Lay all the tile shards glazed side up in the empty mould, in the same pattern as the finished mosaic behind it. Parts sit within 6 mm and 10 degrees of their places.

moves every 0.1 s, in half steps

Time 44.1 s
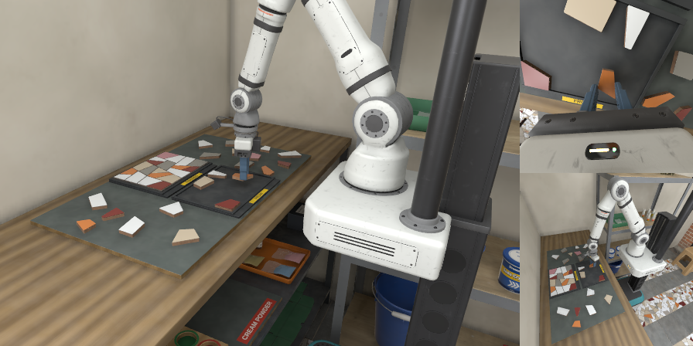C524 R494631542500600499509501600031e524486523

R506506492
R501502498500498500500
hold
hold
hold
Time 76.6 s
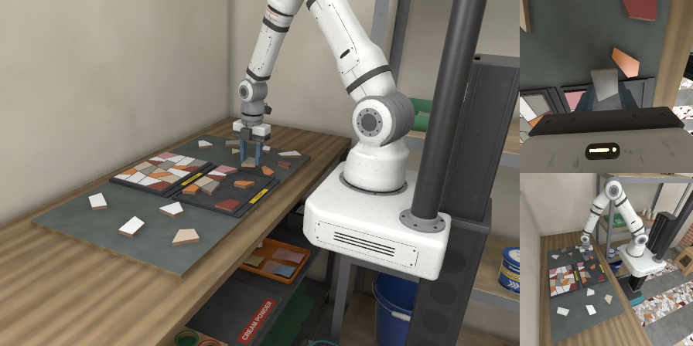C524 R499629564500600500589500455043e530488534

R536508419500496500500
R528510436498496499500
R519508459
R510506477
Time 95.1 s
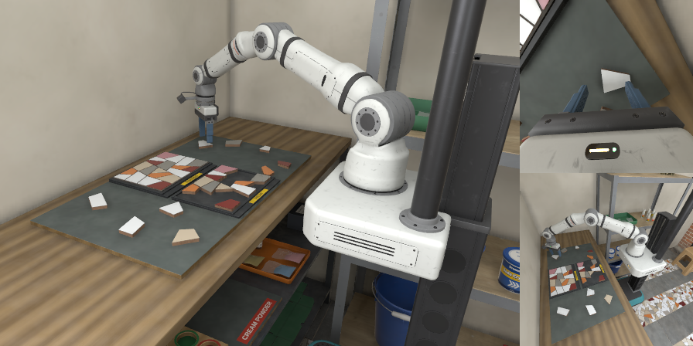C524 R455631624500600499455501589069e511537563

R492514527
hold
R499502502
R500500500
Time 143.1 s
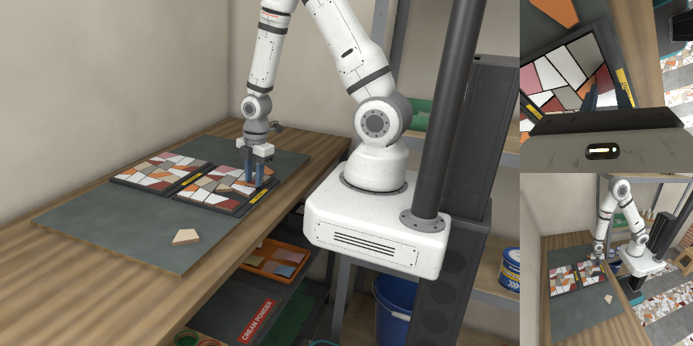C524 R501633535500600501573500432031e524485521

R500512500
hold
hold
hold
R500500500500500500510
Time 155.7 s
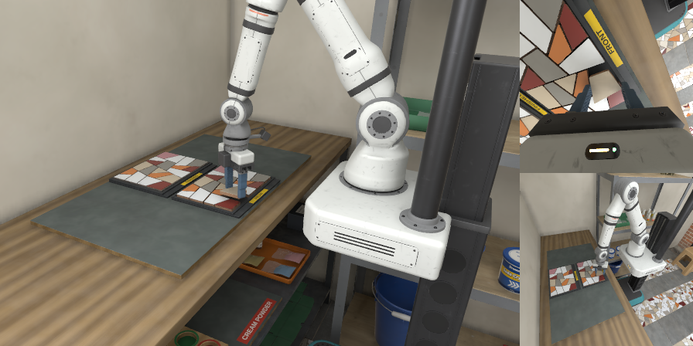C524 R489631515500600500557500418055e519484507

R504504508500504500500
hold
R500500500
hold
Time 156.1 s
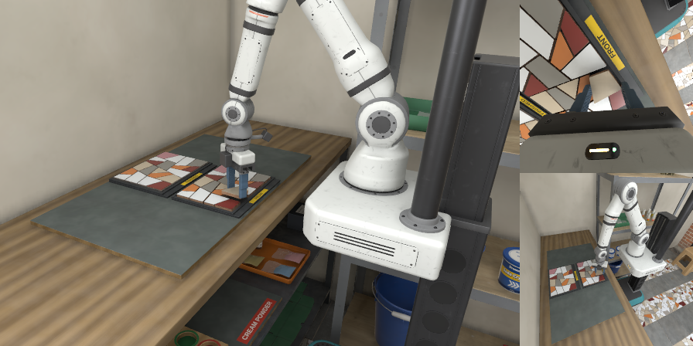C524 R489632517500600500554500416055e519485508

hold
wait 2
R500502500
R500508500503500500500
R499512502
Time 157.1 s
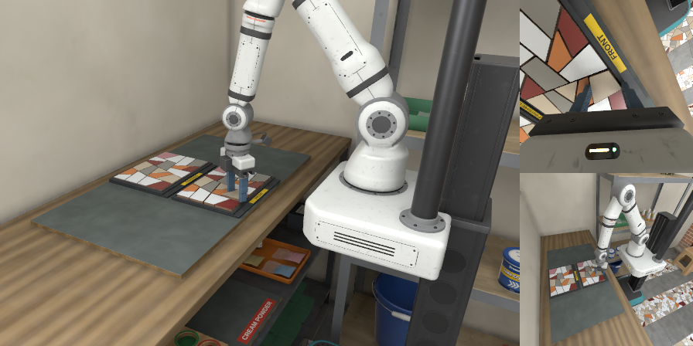C524 R489635517501600501554501416055e516487508

R500500500
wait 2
R500498500500500500510
R500500500500500500505
R500500500
hold
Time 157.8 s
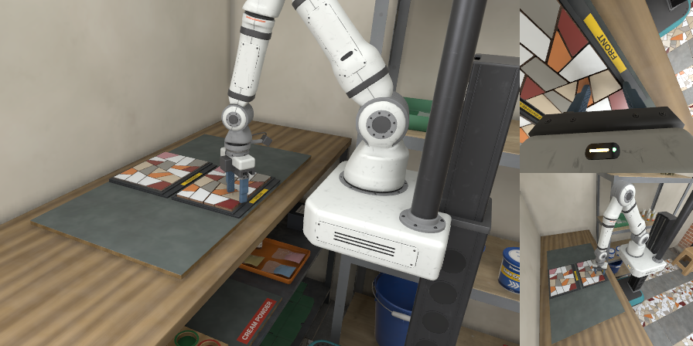C524 R489635517501600501554501416060e516487509

hold
hold
R500484500
R502466501500498500500
R505440504500490500500
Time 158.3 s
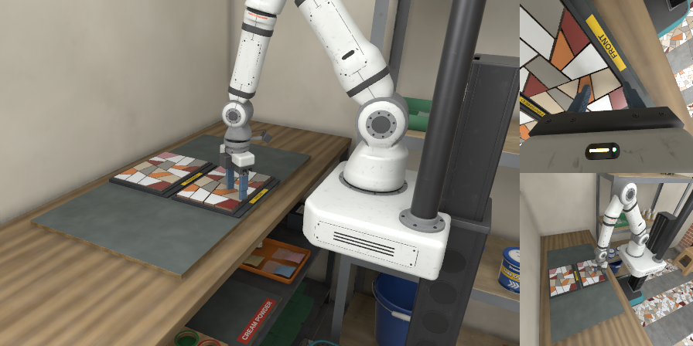C524 R489631517500600501554501416060e519485508

R507420510500480500500
R513404520498462499500
R520400530498444499540
R523404535498432499540
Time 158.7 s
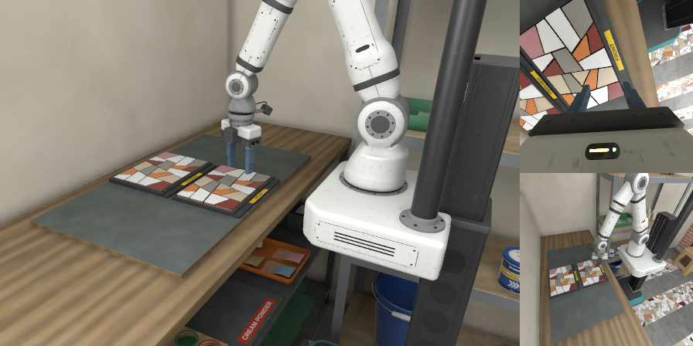C524 R492613521500600500574500433064e537474504

R523414535500430500540
R517436530500440500537
R513460525500452500500
R508482516501468498500
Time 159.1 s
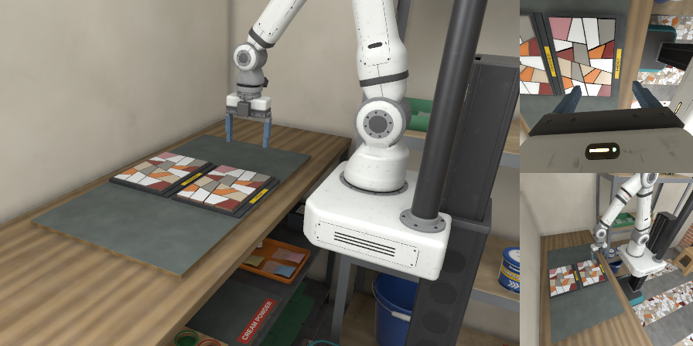C524 R496598528500600500596500471100e551469501

R506494509501484498500
R503500502500494500500
hold
R500500500
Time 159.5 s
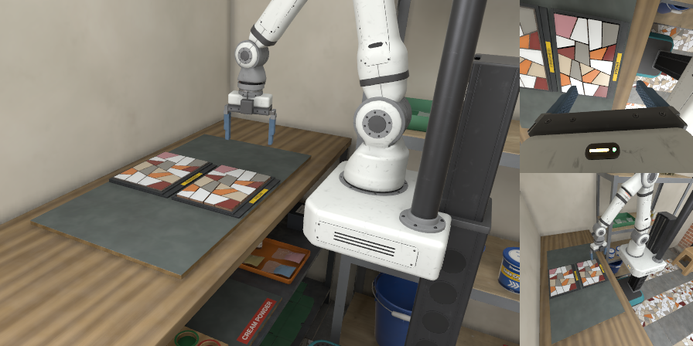C524 R497598529500600500598500479110e552469501

hold
hold
hold
hold
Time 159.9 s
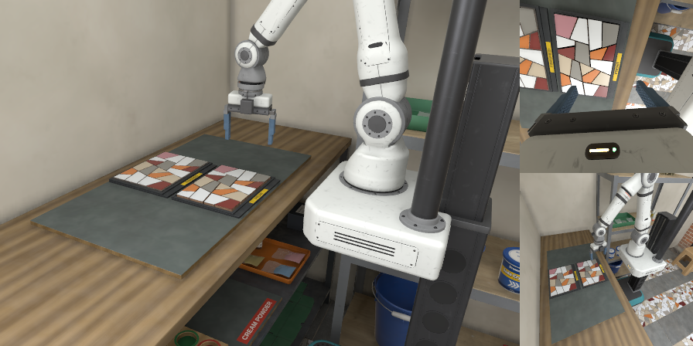C524 R497598529500600500598500478110e552469501

hold
hold
hold
hold
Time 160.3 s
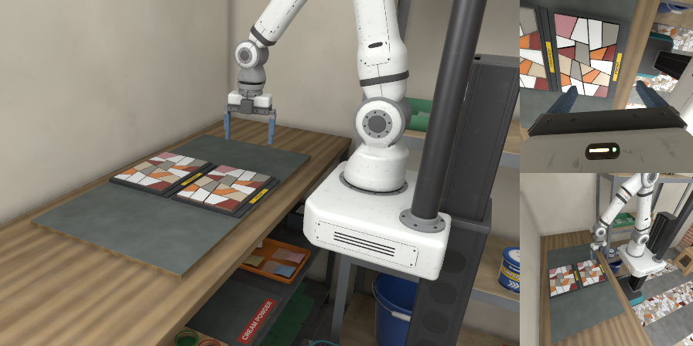C524 R497598529500600500598500478110e552469501

done
